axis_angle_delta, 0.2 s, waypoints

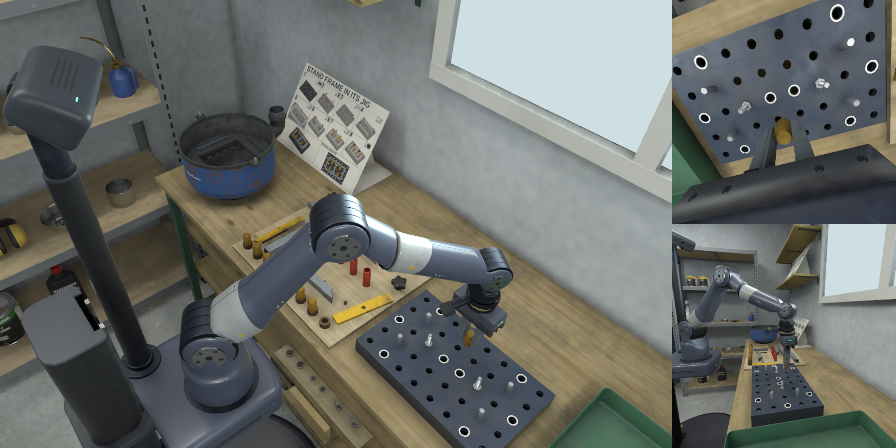R 539 -290 144, -1 1 -100, 0 100 1, 23. Base. Camera -157 -660 1169, 46 56 -68, 78 -63 1

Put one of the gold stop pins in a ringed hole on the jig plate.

position: 2.7 -4.6 -0.4; rotation: -0.71 -0.70 -0.06 0.4; gripper: 0.0
base: 0.0 0.0 0.0
